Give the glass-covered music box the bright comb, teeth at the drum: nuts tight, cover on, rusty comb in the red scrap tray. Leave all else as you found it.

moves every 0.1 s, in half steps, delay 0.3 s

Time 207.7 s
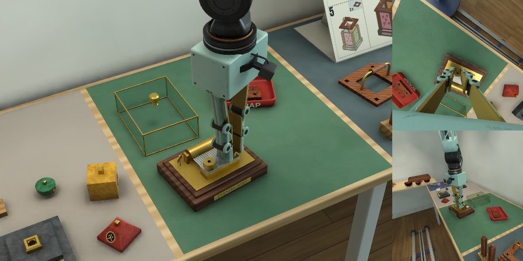C541 R512695461500600500437500422022e562504449

R500500500500560500500
R500500500500572500500
R500500500500578500500
R500500500500580500500
R500500500500580500500
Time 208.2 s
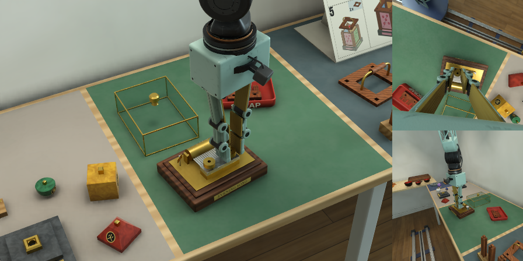C541 R512695461500600500418500442022e562504449

R501500502500578500500
R501500502500578500500
R500500500500580500500
R500500500500580500500
R500500500500578500500
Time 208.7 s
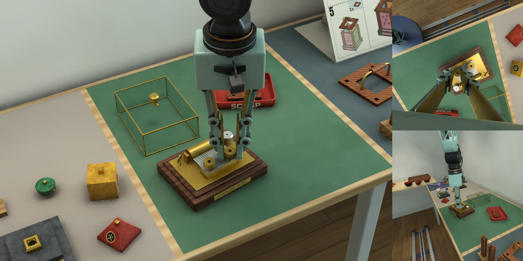C541 R512695461500600500401500511022e562504449

R503500501500578500500
R503500501500580500500
R503500501500580500500
R502500499502578499500
R502500499502578499500
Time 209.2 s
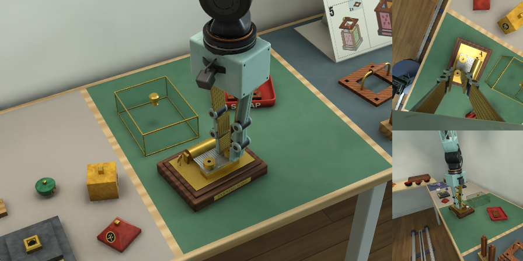C541 R512695461500600500433500574022e562504449

R502500499500578500500
R503500501498580501500
R503500501500580500500
R502498499499580498500
R502498499499578498500
